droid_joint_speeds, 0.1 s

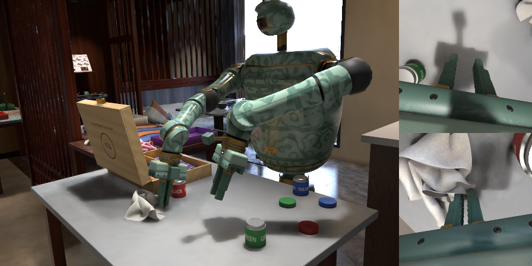R joints 87 -15 -105 19 -112 71 -68, 670 5 24, 29 3 -96, -96 7 -28, 8. L joints 106 38 -114 85 -110 59 -167, 630 213 100, 36 -14 -92, -38 -93 -1, 27. Torso joints 289. Base. Camera 1170 835 437, -61 -77 -21, -78 63 -5

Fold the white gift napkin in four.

[-0.02, -0.06, 0.02, -0.14, 0.02, 0.01, -0.09, 0.92, 0.00, 0.00, 0.00, 0.00, 0.00, 0.00, 0.00, 0.76, 0.000, 0.000, 0.000, 0.00]
